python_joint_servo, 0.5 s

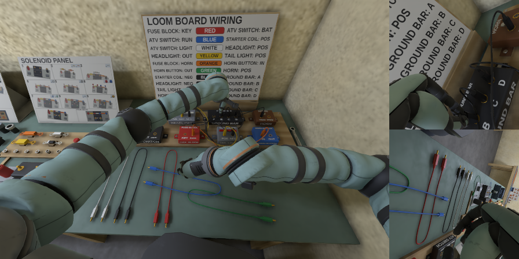R joints 70 30 -66 128 67 -76 -14, 347 90 146, 71 26 -66, -54 80 -27, 12, tips 14 22 90, 14 57 91, 6 36 63. L joints 74 20 -53 57 61 -75 58, 664 39 80, 2 5 -100, -98 21 -1, 0, tips 13 -29 104, 14 -46 106, 6 -37 63. Torso joints 278. Base. Head 14 43. Camera 121 20 544, 64 18 -74, 24 -97 -2
right.servo_j([1.222, 0.523, -1.155, 2.239, 1.170, -1.331, -0.243])
right.gripper.move(0.012)
right.move_thumb(0.014, 0.022, 0.090)
right.move_index(0.014, 0.057, 0.091)
right.move_middle(0.006, 0.036, 0.063)
left.servo_j([1.293, 0.349, -0.929, 0.988, 1.067, -1.309, 1.015])
left.gripper.move(0.000)
left.move_thumb(0.013, -0.029, 0.104)
left.move_index(0.014, -0.046, 0.106)
left.move_middle(0.006, -0.037, 0.063)
torso.move(0.278)
base.move(0.000, 0.000, 0.000)
head.move(0.243, 0.751)

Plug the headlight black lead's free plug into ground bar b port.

right.servo_j([1.222, 0.524, -1.155, 2.238, 1.170, -1.329, -0.244])
right.move_middle(0.005, 0.037, 0.063)
left.servo_j([1.293, 0.346, -0.929, 0.981, 1.066, -1.305, 1.011])
left.move_thumb(0.014, -0.040, 0.102)
left.move_index(0.015, -0.038, 0.103)
left.move_middle(0.006, -0.037, 0.058)
